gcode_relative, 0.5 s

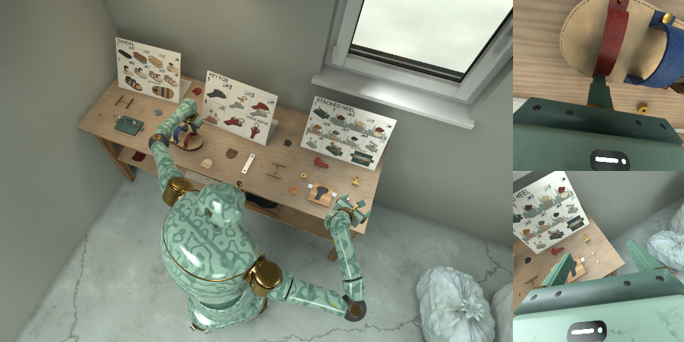R 564 -304 329, 82 0 -58, 1 -100 1, 99. L 448 643 47, -2 0 -100, -29 96 1, 0. Base. Camera -97 -389 1589, 34 34 -88, 70 -72 -1

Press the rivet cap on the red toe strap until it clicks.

T1 G91 G1 X-0.3 Y-0.2 Z0.1
T2 G91 G1 X-0.2 Y0.0 Z-3.3 A0.1 B0.0 C0.0 S0.0
